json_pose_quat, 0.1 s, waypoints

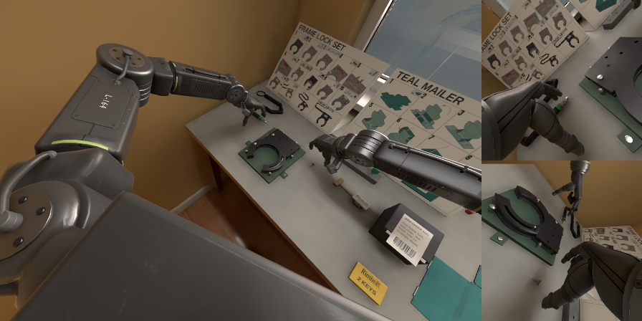R 546 -80 857, 16 -10 -98, 64 77 2, 47, tips 13 -3 105, 13 76 105, 5 37 63, -8 34 56, -18 33 50. L 634 196 842, 0 0 -100, -85 53 0, 81, tips 13 11 103, 20 -89 104, 6 -90 105, -9 -33 55, -18 -33 50. Base. Camera 118 29 1368, 49 22 -84, 40 -91 0
{"right": {"position": [0.546, -0.080, 0.857], "rotation": [0.091, 0.337, 0.937, -0.022], "gripper": 0.047, "thumb": [0.013, -0.003, 0.105], "index": [0.013, 0.076, 0.105], "middle": [0.005, 0.037, 0.063], "ring": [-0.008, 0.034, 0.056], "little": [-0.018, 0.033, 0.050]}, "left": {"position": [0.634, 0.196, 0.842], "rotation": [0.000, -0.484, 0.875, 0.001], "gripper": 0.081, "thumb": [0.013, 0.011, 0.103], "index": [0.020, -0.089, 0.104], "middle": [0.006, -0.090, 0.105], "ring": [-0.009, -0.033, 0.055], "little": [-0.018, -0.033, 0.050]}, "base": [0.000, 0.000, 0.000]}

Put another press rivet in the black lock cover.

{"right": {"position": [0.559, -0.095, 0.855], "rotation": [-0.037, 0.339, 0.940, 0.021], "gripper": 0.021, "thumb": [0.013, 0.016, 0.105], "index": [0.013, 0.058, 0.105], "middle": [0.005, 0.037, 0.062], "little": [-0.018, 0.033, 0.049]}, "left": {"rotation": [0.000, -0.479, 0.878, 0.001], "thumb": [0.012, 0.011, 0.103]}}
